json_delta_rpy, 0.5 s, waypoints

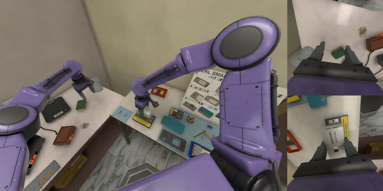R 452 -135 112, 2 -9 -100, -68 73 -8, 55. L 681 203 130, 1 0 -100, -68 74 0, 65. Base. Head -18 48. Camera 125 -24 627, 64 -21 -74, -31 -95 0

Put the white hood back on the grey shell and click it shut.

{"right": {"position": {"x": 0.0, "y": -0.8, "z": -11.1}, "grip": 0.50}, "left": {"position": {"x": 0.0, "y": 0.0, "z": -0.1}}}
